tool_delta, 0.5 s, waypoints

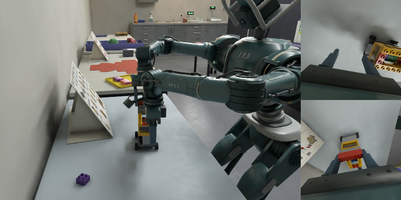R -21 381 953, 2 94 -34, 100 0 5, 63. L 7 427 758, -1 100 0, -4 0 100, 72. Base. Camera 533, 0 36 93, 100 0 0

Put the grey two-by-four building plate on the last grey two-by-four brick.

R501500505499500500490 L500500500 B500500500
